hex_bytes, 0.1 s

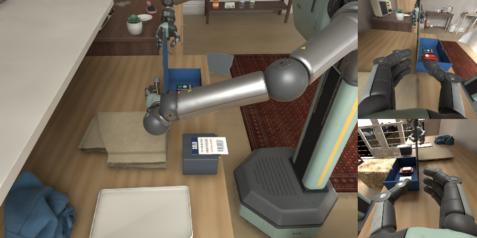R -61 571 1240, 1 24 -97, -100 1 -1, 26, tips 0 -22 145, 23 22 146, 0 21 146, -23 21 147. L -66 571 839, 2 24 97, 100 -1 -2, 26, tips 0 23 144, 23 -21 146, 0 -21 147, -23 -21 147. Base. Camera 721, -1 64 77, 100 1 0

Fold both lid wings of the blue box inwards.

81B7FD880800800800D4F80080080080080080080080080080080080081F801880800800800D42800800800800800800800800800800800800800800800
